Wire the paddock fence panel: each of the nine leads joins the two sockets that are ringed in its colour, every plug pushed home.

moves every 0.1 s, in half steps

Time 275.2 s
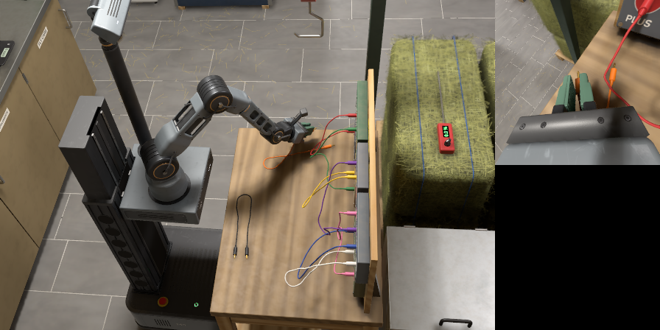C553 R521939612573551546553500415012e443843573

hold
hold
R499496502502500500500
R489470507506496501500
R480440511513492501500
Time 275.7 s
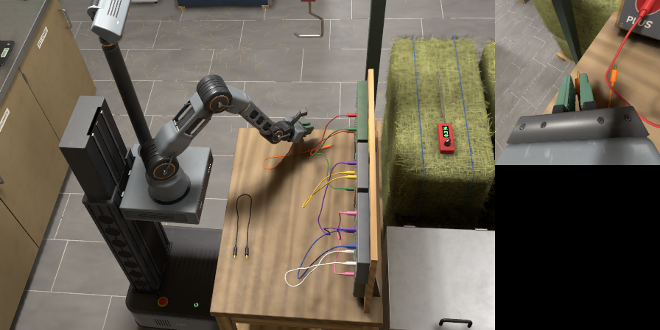C553 R521937613572550547554501416012e441841573

R470414513516490500500
R466400514518488500500
R464394512518488500500
R463392509518488500500
R462390505518488500500
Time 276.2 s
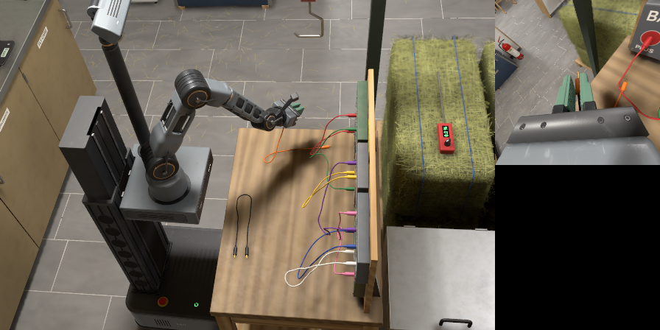C553 R511911616567541562562514423012e426827566

R463392500516488498500
R463390498516488498500
R463392498514488497500
R464392496511490495500
R465390492509490496500
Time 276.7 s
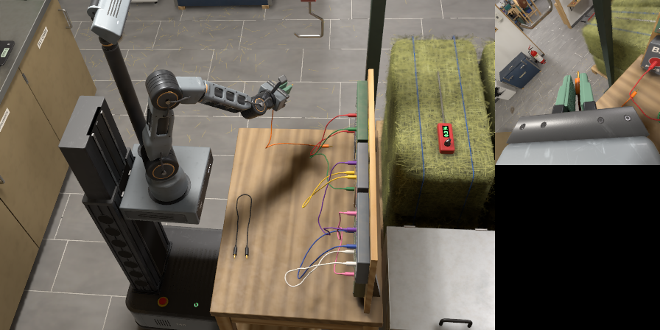C553 R501881616561531573571522433012e405818557

R469394489507490494500
R473396490507492494500
R477402489504494493500
R480410486503496493500
R482416484501498494500
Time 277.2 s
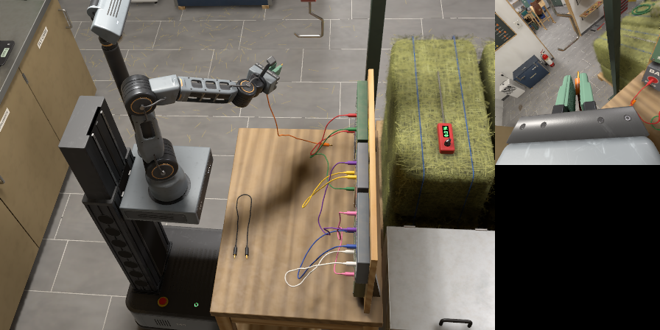C553 R493854613557524578576521438012e388816551

R484422483501500494500
R487428480501502494500
R491436478501502496500
R495442477499504496500
R497448476497506497500
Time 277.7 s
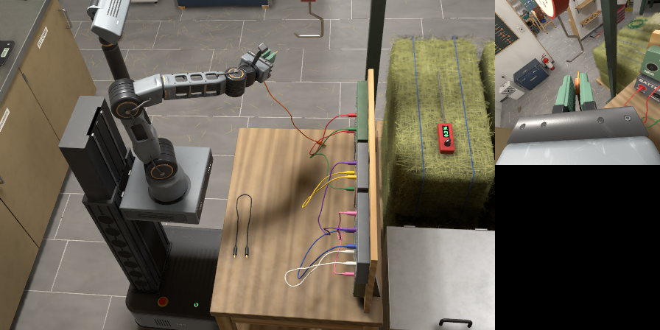C553 R490836607560521577576517437012e379816549

R498452474497506497500
R500456471499508496500
R501462471500508498500
R503466470500508498500
R505470470498508499500
